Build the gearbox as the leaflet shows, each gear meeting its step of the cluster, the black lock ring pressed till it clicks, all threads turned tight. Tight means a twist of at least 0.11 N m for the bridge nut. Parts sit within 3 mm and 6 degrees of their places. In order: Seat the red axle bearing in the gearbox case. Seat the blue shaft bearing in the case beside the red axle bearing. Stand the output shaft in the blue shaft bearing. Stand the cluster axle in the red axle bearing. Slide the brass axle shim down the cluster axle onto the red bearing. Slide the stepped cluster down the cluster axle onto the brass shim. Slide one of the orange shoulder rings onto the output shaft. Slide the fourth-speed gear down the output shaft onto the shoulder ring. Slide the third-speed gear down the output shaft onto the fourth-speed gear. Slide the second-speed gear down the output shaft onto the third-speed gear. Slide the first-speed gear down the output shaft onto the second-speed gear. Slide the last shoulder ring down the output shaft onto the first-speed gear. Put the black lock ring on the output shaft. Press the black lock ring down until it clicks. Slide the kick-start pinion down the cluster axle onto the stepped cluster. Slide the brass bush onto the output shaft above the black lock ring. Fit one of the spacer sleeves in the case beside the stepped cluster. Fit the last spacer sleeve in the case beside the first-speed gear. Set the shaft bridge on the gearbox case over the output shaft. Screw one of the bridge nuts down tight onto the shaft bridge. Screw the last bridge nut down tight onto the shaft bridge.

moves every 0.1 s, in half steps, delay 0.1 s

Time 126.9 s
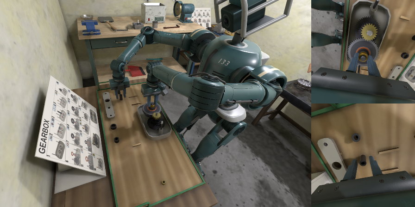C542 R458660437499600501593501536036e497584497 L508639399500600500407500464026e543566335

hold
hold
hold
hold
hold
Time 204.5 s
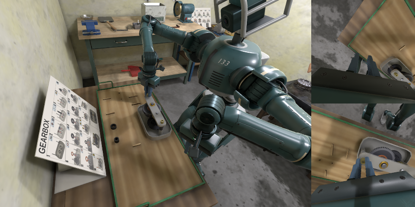C542 R501636416499600501572501431013e497566489 L542620318501600500424500565026e610573289

R500502500500622500500
R500502500500620500500
R500502500500618500500
R500502500500620500500
R501502498500620500500e504482493
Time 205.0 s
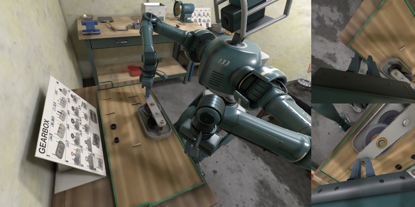C542 R501636416500600500472500404013e498563488 L542620318501600500424500565026e610573289

R501502498500620500500
R501502498500600500500
R501502498500556500500
hold
R501502498500502500500
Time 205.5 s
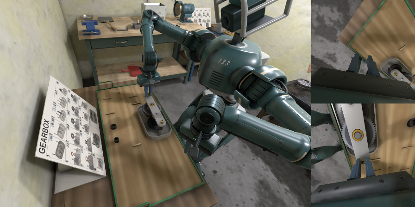C542 R501636416499600500407499463013e498560487 L542620319501600500424500565026e610573289

hold
hold
R500500500500500500500
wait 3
R500500500500500500510
R500500500500500500509
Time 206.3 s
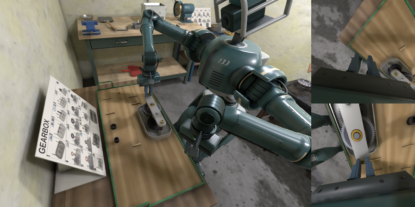C542 R501636416499600500406499465013e498560487 L542620318501600500424500565026e610573289

hold
hold
R500500500500488500500
R500500500500444500500
R501502498500402500500
